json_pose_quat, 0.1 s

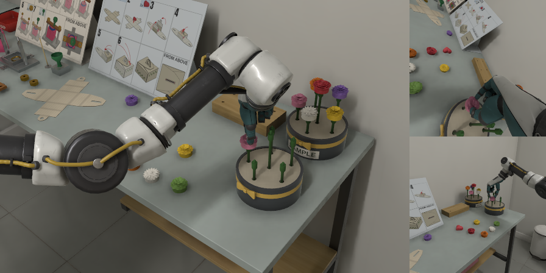R 516 -604 137, 0 0 -100, 91 42 0, 11, tips 15 28 124, 15 65 126, 6 43 74, -10 40 66, -22 39 60. Base. Camera -220 -827 725, 72 32 -61, 37 -93 -5
{"arm": {"position": [0.516, -0.604, 0.137], "rotation": [0.001, -0.539, -0.842, 0.000], "gripper": 0.011, "thumb": [0.015, 0.028, 0.124], "index": [0.015, 0.065, 0.126], "middle": [0.006, 0.043, 0.074], "ring": [-0.010, 0.040, 0.066], "little": [-0.022, 0.039, 0.060]}, "base": [0.000, 0.000, 0.000]}

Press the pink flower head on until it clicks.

{"arm": {"position": [0.515, -0.605, 0.137], "gripper": 0.010, "thumb": [0.016, 0.029, 0.124], "index": [0.014, 0.065, 0.125], "middle": [0.006, 0.044, 0.074], "little": [-0.021, 0.040, 0.059]}}
